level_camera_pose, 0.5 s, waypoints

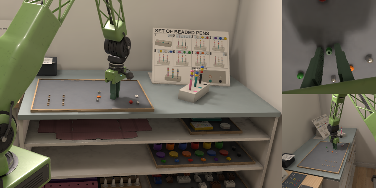R -75 573 1442, 0 100 0, -41 0 -91, 24. Base. Camera 579, 3 35 94, 100 -8 0
R481643611500600500459500409024 B500500500

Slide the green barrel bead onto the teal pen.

R481641611500600500459500409010
